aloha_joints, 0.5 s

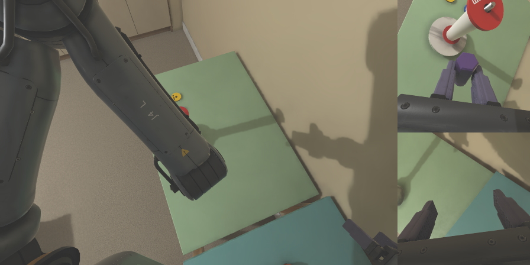R joints 55 128 -87 144 -21 -3 -74, 289 -423 316, 57 20 -80, -1 -97 -25, 94. L joints 120 1 -124 133 -71 -16 95, 379 100 298, 47 18 -86, 77 -55 31, 29. Torso joints 549. Base. Head 19 69. Camera 213 18 856, 34 12 -93, 33 -94 0
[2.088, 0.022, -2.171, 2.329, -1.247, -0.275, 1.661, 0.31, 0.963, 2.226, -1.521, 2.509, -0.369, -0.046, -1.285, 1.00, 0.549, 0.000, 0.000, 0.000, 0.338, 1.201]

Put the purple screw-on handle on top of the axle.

[2.284, -0.153, -2.308, 2.371, -1.327, -0.324, 1.368, 0.02, 0.964, 2.227, -1.518, 2.509, -0.371, -0.045, -1.282, 1.00, 0.548, 0.000, 0.000, 0.000, 0.337, 1.201]
